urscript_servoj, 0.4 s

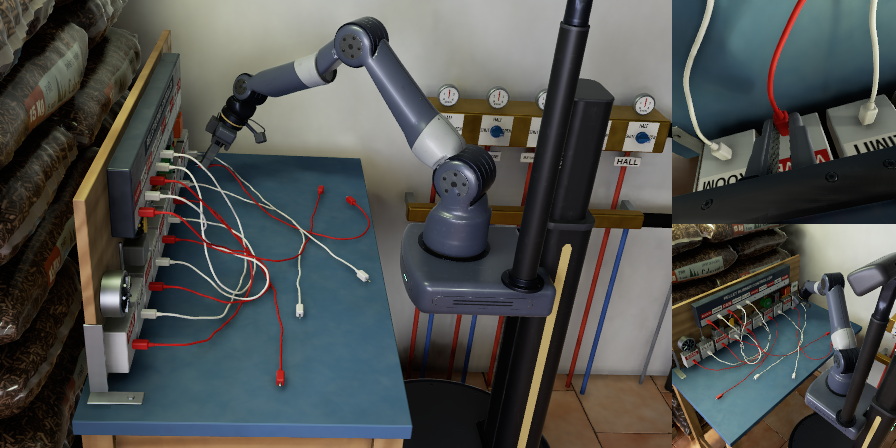R joints 32 54 62 25 42 -49, 650 -300 72, 50 2 -87, -2 100 1, 13. Torso joints 484. Base. Camera 448 1558 900, -7 -88 -47, -100 4 6
servoj([0.5664, 0.9389, 1.0782, 0.4346, 0.7314, -0.8577])
rq_move(225)
set_torso([0.484])
set_base([0.000, 0.000, 0.0000])

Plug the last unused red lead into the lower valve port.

servoj([0.5423, 1.0036, 0.9888, 0.4085, 0.7423, -0.8022])
rq_move(255)
set_base([0.000, 0.000, -0.0001])
